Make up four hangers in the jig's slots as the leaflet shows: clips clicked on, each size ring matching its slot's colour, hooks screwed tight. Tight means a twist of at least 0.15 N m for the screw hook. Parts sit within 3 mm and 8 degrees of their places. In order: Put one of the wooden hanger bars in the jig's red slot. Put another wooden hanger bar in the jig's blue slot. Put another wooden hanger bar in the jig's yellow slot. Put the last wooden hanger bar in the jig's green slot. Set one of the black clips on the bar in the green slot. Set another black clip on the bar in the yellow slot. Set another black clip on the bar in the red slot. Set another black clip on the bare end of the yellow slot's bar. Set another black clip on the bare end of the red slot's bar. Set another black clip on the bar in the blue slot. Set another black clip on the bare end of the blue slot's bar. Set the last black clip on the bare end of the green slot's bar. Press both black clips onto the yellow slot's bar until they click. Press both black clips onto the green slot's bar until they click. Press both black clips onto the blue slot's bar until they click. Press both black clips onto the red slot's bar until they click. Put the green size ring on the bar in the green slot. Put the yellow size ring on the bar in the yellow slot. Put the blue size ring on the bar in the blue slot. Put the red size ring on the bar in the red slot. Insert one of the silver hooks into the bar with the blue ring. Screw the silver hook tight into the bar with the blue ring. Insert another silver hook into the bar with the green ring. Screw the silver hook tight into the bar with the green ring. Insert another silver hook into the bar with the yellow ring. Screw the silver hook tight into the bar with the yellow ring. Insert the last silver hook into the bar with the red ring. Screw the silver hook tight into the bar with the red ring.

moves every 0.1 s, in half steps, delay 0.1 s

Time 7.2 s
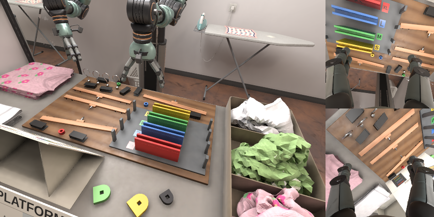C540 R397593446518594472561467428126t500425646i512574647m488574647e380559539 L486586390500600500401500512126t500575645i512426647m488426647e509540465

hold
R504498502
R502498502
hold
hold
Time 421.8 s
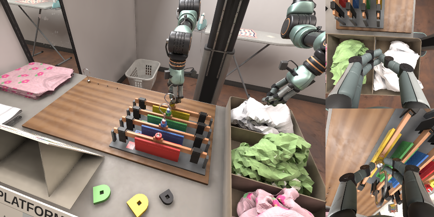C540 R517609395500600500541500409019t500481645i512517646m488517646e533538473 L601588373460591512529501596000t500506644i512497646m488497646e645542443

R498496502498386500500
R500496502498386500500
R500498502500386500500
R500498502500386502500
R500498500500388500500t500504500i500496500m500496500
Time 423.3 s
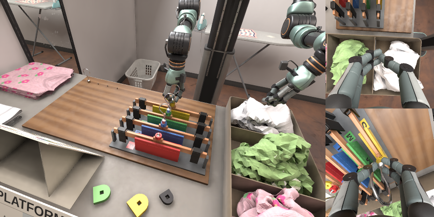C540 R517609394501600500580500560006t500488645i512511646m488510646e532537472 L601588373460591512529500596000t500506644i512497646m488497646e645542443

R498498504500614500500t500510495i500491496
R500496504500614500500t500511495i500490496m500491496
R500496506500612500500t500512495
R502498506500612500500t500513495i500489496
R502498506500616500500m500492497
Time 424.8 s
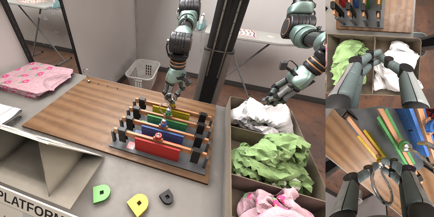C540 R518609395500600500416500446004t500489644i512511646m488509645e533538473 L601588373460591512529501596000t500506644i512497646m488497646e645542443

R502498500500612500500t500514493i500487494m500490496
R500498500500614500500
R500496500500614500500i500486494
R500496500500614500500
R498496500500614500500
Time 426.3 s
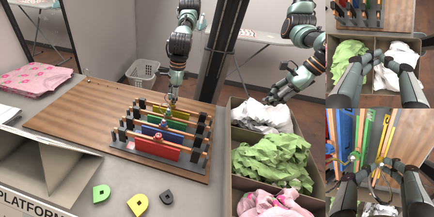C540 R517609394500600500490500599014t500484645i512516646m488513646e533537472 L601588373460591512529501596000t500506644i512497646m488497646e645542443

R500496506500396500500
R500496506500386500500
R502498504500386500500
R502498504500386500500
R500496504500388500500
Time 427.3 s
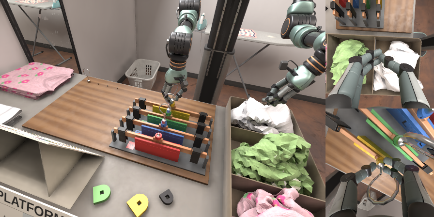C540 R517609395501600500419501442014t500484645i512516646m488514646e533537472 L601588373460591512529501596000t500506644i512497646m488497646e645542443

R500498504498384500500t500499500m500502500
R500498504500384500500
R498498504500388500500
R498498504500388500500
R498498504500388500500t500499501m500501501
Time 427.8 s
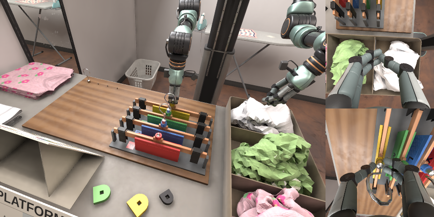C540 R517609395500600500503500400016t500483645i512516646m488515646e533538473 L601588373460591512529501596000t500506644i512497646m488497646e645542443

R498498502500388500500i500501501m500502501
R498498500500388500500t500499501
R500496502500388500500t500499500i500501500
R500496502498386500500
R500498502498386500500
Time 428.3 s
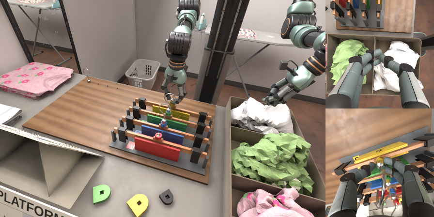C540 R517609395500600500589500455018t500482646i512517647m488517646e532537472 L601588373460591512529501596000t500506644i512497646m488497646e645542443

R500498502500388500500
R500498502500388500500t500505500i500495500m500495500
R500496500500388500500
R500498500500388500500t500505500m500495500
R502498500500386500500t500505500i500495500m500495500
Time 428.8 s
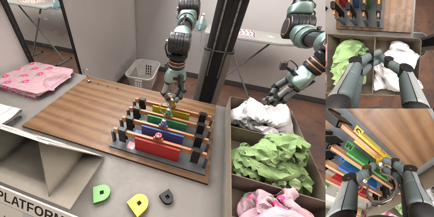C540 R517609394500600500583500556011t500485645i512514647m488513647e532537472 L601588373460591512529501596000t500506644i512497646m488497646e645542443

R502498502500406500500t500500499i500499500m500495500
R500496502498448500500t500504498i500496498m500497499
R498498504498504500500t500511495i500491496m500494497
R498498504500560500500t500518492i500486494m500490495
R498496504500596500500m500490495
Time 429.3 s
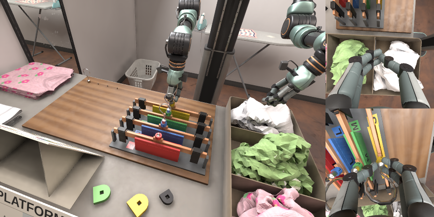C540 R517609394500600500560500580004t500489644i512512646m488509646e532537472 L601588373460591512529501596000t500506644i512497646m488497646e645542443

R498496504500610500500i500485494m500489495
R498498506500616500500t500515493m500491496
R500498506500612500500
R500496506500612500500
R500496504500612500500
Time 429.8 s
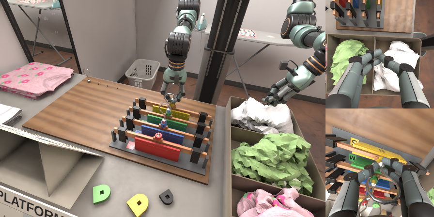C540 R516609395500600500600500498002t500490644i512512646m488507645e532537472 L601588373460591512529501596000t500506644i512497646m488497646e645542443

R502498504500612500500
R502498504500612500500
R504498506500612500500
R504498506500612500500
R504498504500612500500i500484493m500493497
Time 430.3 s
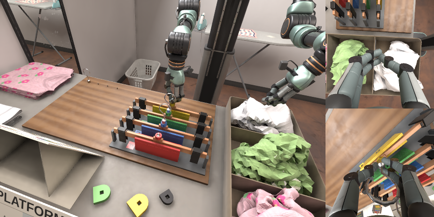C540 R517609395500600500546500411002t500490644i512512646m488507645e532538473 L601588373460591512529501596000t500506644i512497646m488497646e645542443

R504498502500612500500
R504498502500614500500
R504498502500614500500
R504498502500614500500
R504498502500612500500
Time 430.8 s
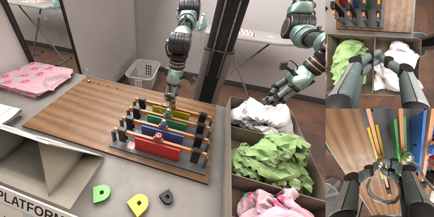C540 R517609395501600500445500417002t500490644i512512646m488507645e533538473 L601588373460591512529501596000t500506644i512497646m488497646e645542443

R502498500500612500500
R502498500500612500500
R500496500500612500500
R500496500500612500500
R498496500500612500500
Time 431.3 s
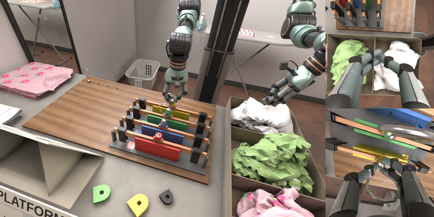C540 R518609395501600500400501508002t500490644i512512646m488507645e533537472 L601588373460591512529501596000t500506644i512497646m488497646e645542443

R498498502500612500500m500494498
R498498502500612500500
R498498502502614500500t500510495i500488495m500496498
R496498502500612500500t500503499i500496499m500499499
R496498502500606500500t500499500i500501500m500501500
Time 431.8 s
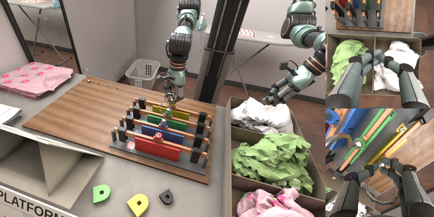C540 R518609394501600500459500591003t500490645i512512646m488507645e533536472 L601588373460591512529501596000t500506644i512497646m488497646e645542444

R498498502500564500500t500498500i500503500m500502500
R498498502500522500500t500497500i500504500m500503500
Rt500497500i500505500m500504500
Rt500497500m500504500
Rm500504500
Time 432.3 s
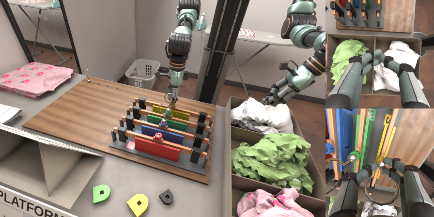C540 R517609394501600500497500600012t500485645i512517646m488511645e532536471 L601588373460591512529501596000t500506644i512497646m488497646e645542443

R500496506500474500500i500499500m500504500
R501496508500430502500
R503496508500398502500m500500501
R502496506500386500500m500500501
R502496504500386500500t500499500m500501501
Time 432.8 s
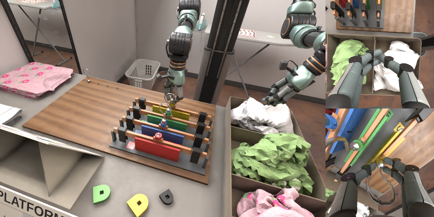C540 R517609395500600500445500583014t500484645i512517646m488514645e533537472 L601588373460591512529501596000t500506644i512497646m488497646e645542443

R500498504500388500500t500498500i500501500m500502500
R500498504500386500500m500503500
R500498504500386500500
R500496506500386500500
R500496506500386500500m500501500
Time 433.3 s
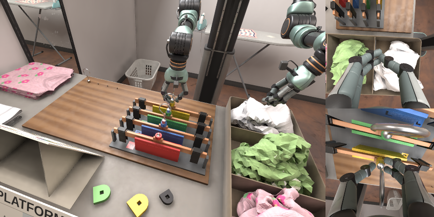C540 R518609395500600500402500481018t500482645i512518646m488517646e533538473 L601588373460591512529501596000t500506644i512497646m488497646e645542443

R498498504500388500500m500501500
R498498504500386500500m500501500
R498498504500386500500
R498498504500386500500m500500501
R498498504500386500500
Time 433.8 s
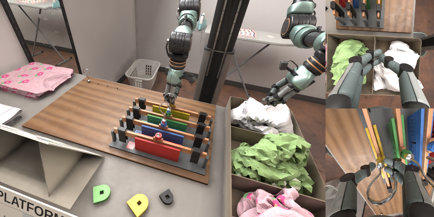C540 R517609395500600500459500409019t500482645i512518646m488518646e533538473 L601588373460591512529501596000t500506644i512497646m488497646e645542443

R498498504502388500500
R498498502502388500500
R498496502500386500500
R500498502500388500500
R500498502500388500500
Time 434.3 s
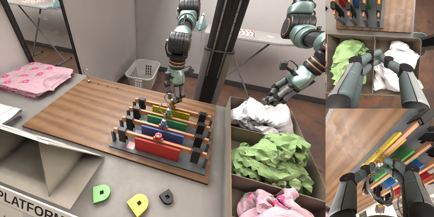C540 R517609395500600500560500420018t500482645i512518646m488518647e533538473 L601588373460591512529501596000t500506644i512497646m488497646e645542443

R500498500500386500500
R500496500500388500500
R500496502500388500500
R500496502500388500500t500504500i500495500m500494499
R500498502500388500500m500494499
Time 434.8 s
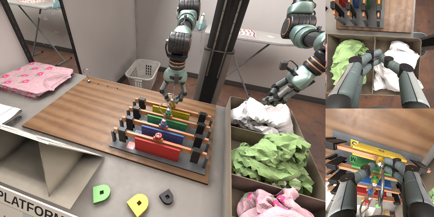C540 R517609395500600500599500514018t500482645i512518646m488517647e533537472 L601588373460591512529501596000t500506644i512497646m488497646e645542443

R500498500500386500500m500495500
R500498500500386500500t500504500i500495500m500496500
R502498500500400500500t500499500i500495500m500501500
R502498502500446500500t500504499i500497499m500497499
R500498504500498500500t500510495i500493496m500493496
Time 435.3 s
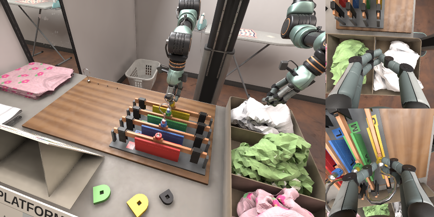C540 R517609394500600500545500589009t500485645i512512647m488512646e532537472 L601588373460591512529501596000t500506644i512497646m488497646e645542443

R498498504500554500500t500515494i500491496m500490496
R498496504500596500500t500510495i500493497m500492497
R498496504498612500500t500510496i500493497m500491497
R498496506498612500500t500510496i500492497
R498498506500612500500t500511495m500490496
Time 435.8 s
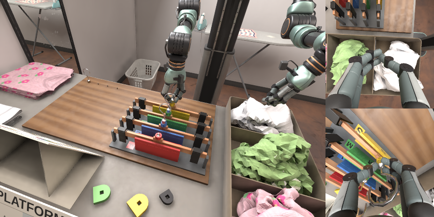C540 R516609395500600500591500541005t500488644i512511646m488511646e532537472 L601588373460591512529501596000t500506644i512497646m488497646e645542443

R500496506500612500500i500491497
R500496506500612500500t500513494i500491496m500489496
R502498506500614500500i500490496
R502498504500614500500t500514494m500488496
R502496506500612500500t500515493i500489496m500487495
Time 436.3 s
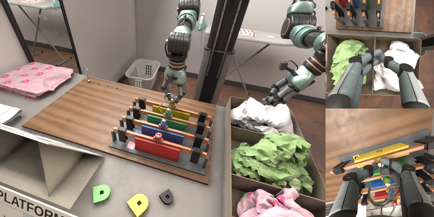C540 R517609395500600500573500432005t500489644i512510646m488510646e533538473 L601588373460591512529500596000t500506644i512497646m488497646e645542443

R502496506500612500500
R502498504500616500500i500489495
R502498504500612500500
R504498504500614500500
R504498504500614502500
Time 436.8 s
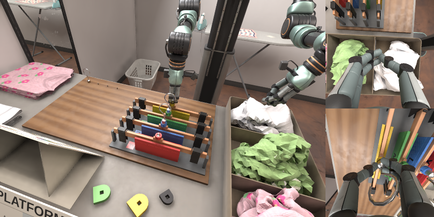C540 R517609396500600500486500401004t500489644i512510646m488510646e533538473 L601588373460591512529501596000t500506644i512497646m488497646e645542444

R502498502500612502500
R502496502498612500500
R502496502498614500500
R502498502500614500500
R500498500500614500500
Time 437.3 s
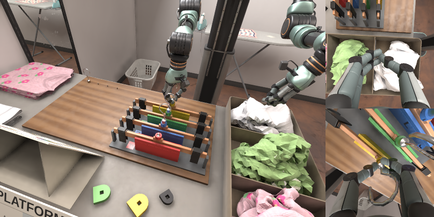C540 R518609395499600500403500474004t500489644i512510646m488510646e533538473 L601588373460591512529501596000t500506644i512497646m488497646e645542444

R500496500500614500500
R498496500498614500500
R498496500498614500500
R498498502500614500500
R498496500500614500500t500511495i500492497m500490496
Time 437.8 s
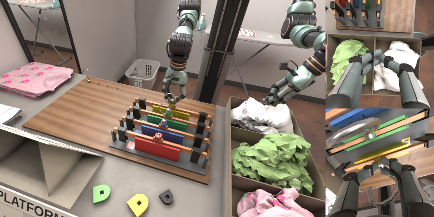C540 R518609395500600500424500565004t500489644i512510646m488510646e533537472 L601588373460591512529501596000t500506644i512497646m488497646e645542444

R498496500498612500500t500504499i500497499m500497499
R498498502498610500500t500499500i500501500m500501500
R498498504500570500500t500498500i500502500m500502500
Rt500497500i500503500m500503500
R500498502500504500500t500497500i500504500m500503500
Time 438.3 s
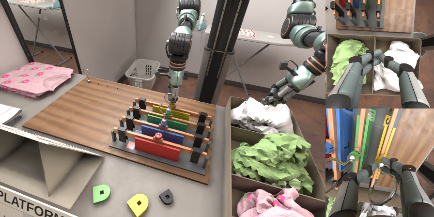C540 R517609394500600500497500600009t500486645i512511646m488513646e533536472 L601588373460591512529501596000t500506644i512497646m488497646e645542443

hold
hold
R500496506498452500500i500502500m500502500
R502496506498406500500t500499500i500502500m500502500
R504498506500390500500t500498500i500502500
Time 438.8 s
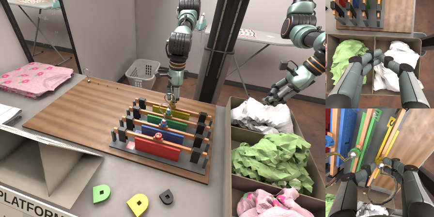C540 R517609394500600500473500596015t500483645i512515646m488516646e533537472 L601588373460591512529500596000t500506644i512497646m488497646e645542443

R502496504500388500500
R500498504500388500500
R500498504500388500500
R500498506500386500500
R500496506500386500500
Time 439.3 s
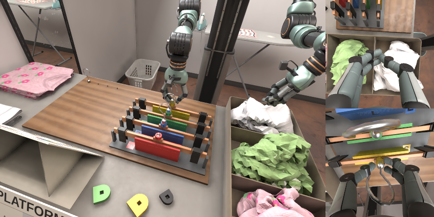C540 R518609395500600500403500525018t500482645i512517646m488517647e533537472 L601588373460591512529500596000t500506644i512497646m488497646e645542443

R500498506500386500500
R500498504500388500500
R500498504500388500500t500504500i500496500m500495500
R498498504500388500500
R498498506500386500500t500504500i500496500m500495500
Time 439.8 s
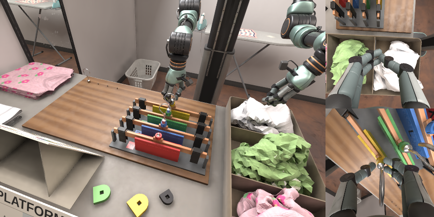C540 R518609395500600500431500427015t500483645i512515646m488515647e533538473 L601588373460591512529501596000t500506644i512497646m488497646e645542443

R498498506500386500500t500504500i500496500m500495500
R498498504500406500500t500504500i500496500m500495500
R500498504500450500500t500501500i500499500m500499500
R500498504500502500500t500508496i500494497m500495497
R502498504500560500500t500514493i500489495m500491495
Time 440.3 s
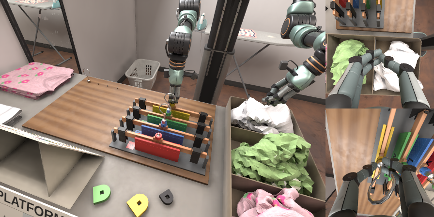C540 R517609396500600500499500400008t500486646i512513647m488510647e533538473 L601588373460591512529501596000t500506644i512497646m488497646e645542443

R504498502498598500500t500517492i500486494m500489495
R504496500498612500500t500512495i500489496m500493497
R504496502500612500500i500490496m500492497
R502496500500612500500
R502496500500612500500t500510496i500491497m500493498
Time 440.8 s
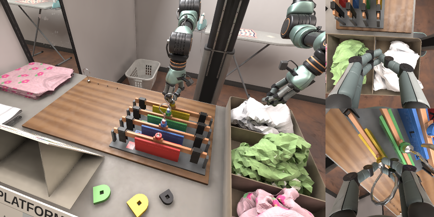C540 R518609395500600500419500441004t500489644i512512646m488508645e533538473 L601588373460591512529501596000t500506644i512497646m488497646e645542443

R500496500500612500500m500493497
R500498502500614500500
R498498500498612500500
R498496500498614500500
R498496502500612500500
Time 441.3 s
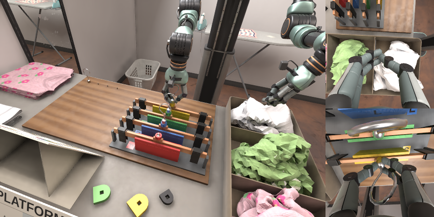C540 R518609395500600500409500541004t500488645i512512646m488508645e533537472 L601588373460591512529501596000t500506644i512497646m488497646e645542444

R498496502500612498500
R498498500500612500500t500508496i500493497m500496498
R498498502500610500500t500501499i500499499m500502500
R498498502498582500500t500495500i500504500m500508501
R498498504498538500500t500493501i500505500m500509501
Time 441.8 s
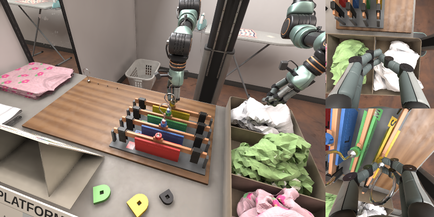C540 R517609394500600500488500599007t500487645i512513646m488510646e533537472 L601588373460591512529501596000t500506644i512497646m488497646e645542444

R500496504500510500500t500493501i500505500m500508501
Rt500497501
Rt500499500i500501500m500501500
R500498502500470500500
R502498504500426500500
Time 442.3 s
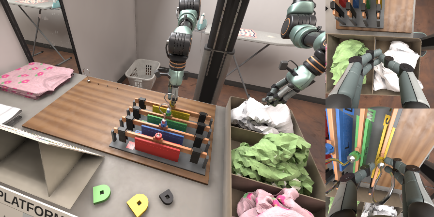C540 R517609394500600500495500600020t500481646i512518646m488518647e533537472 L601588373460591512529501596000t500506644i512497646m488497646e645542443

R502498504502398500500
R502498504502390500500
R500496504500388498500
R500498506500388498500
R500498506498388500500
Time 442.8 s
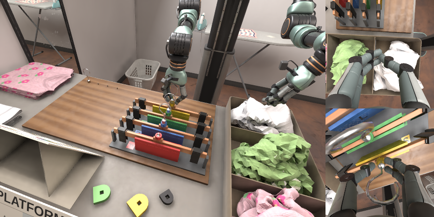C540 R517609394500600501415500553020t500481645i512518646m488518647e533536471 L601588373460591512529501596000t500506644i512497646m488497646e645542443

R502498506498388500500
R500498506500388500500
R500496504500390500500
R498496504500390500500
R498498504500390500500
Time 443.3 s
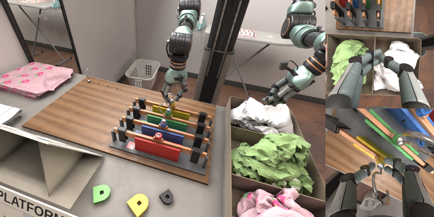C540 R518609395500600500417500444020t500481645i512518646m488518647e533537472 L601588373460591512529501596000t500506644i512497646m488497646e645542443

R498498504500388500500
R498498504500390498500
R498496504500390498500
R498496502500388500500
R498498502500390500500
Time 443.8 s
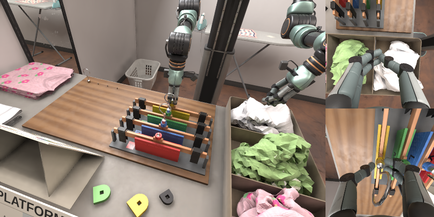C540 R517609395500600500497500400020t500481645i512518646m488518647e533537473 L601588373460591512529501596000t500506644i512497646m488497646e645542443

R500498502500390500500
R498498502500390500500
R500498502500388498500
R498496502500390498500
R500494502498388500500
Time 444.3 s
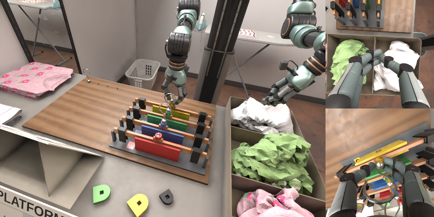C540 R517609395501600501590500456020t500481645i512518646m488518647e532537472 L601588373460591512529501596000t500506644i512497646m488497646e645542443

R500490502498388500500
R500486504500390500500
R500482504500390500500
R500476506500406500500
R499462508500434500500
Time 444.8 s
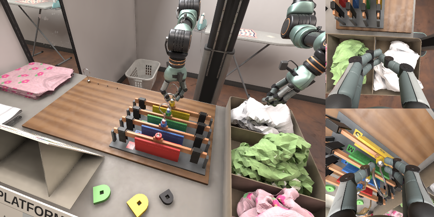C540 R517605395500600500585500552020t500481645i512518646m488518647e533538473 L601588373460591512529501596000t500506644i512497646m488497646e645542443

R497454508500466500500
R498454506500496500500
R500460504500528500500
R502478504500568500500
R504494506500594500500
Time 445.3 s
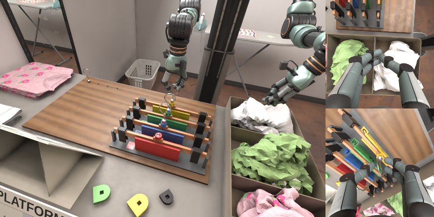C540 R516596396500600500586500551020t500481645i512518646m488518647e534539474 L601588373460591512529501596000t500506644i512497646m488497646e645542443

R506498504500604500500
R506498504502604500500
R504498502500606500500
R504498500500606500500
R504498500500606500500t500501500
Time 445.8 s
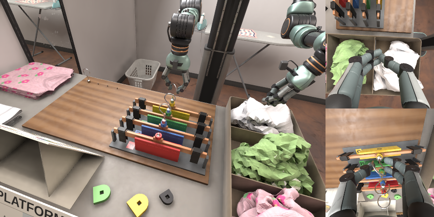C540 R518596396500600500590500457020t500481645i512518646m488518647e535539474 L601588373460591512529501596000t500506644i512497646m488497646e645542443

R504498500500606500500
R504498498500606500500m500499500
R502498498500606500500
R502498498500604500500
R502498498500606500500
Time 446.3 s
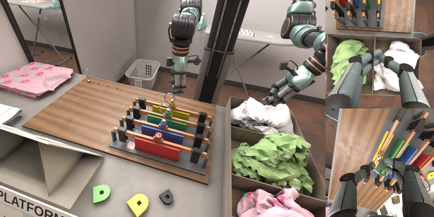C540 R518596395500600500503500400020t500481646i512518646m488518647e535538473 L601588373460591512529501596000t500506644i512497646m488497646e645542443

R500498498500608500500
R498498498500606500500
R498498498500606500500
R498498498500594502500
R498498500500568502500
